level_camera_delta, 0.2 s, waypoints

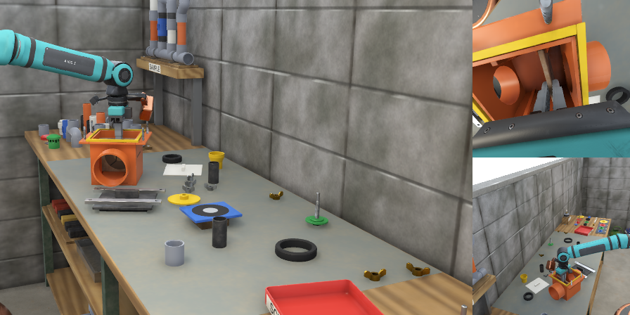R -389 421 1927, 0 100 0, -2 0 100, 7. Camera 547, 1 24 97, 100 -2 0

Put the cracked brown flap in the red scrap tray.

R500455500500500500493
